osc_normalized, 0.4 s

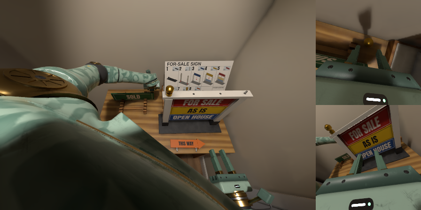R 292 -106 264, 74 65 -18, 61 -76 -23, 36. L 507 419 81, 33 31 -89, 66 -75 -1, 48. Base. Head 38 58. Camera 102 42 717, 42 33 -85, 62 -79 0

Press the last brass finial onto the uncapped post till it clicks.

[0.000, 0.000, 0.000, 0.000, 0.000, 0.000, 0.35, 0.089, 0.081, -0.130, 0.000, 0.000, 0.000, 0.13, 0.000, 0.000, 0.000, 0.000, 0.000]
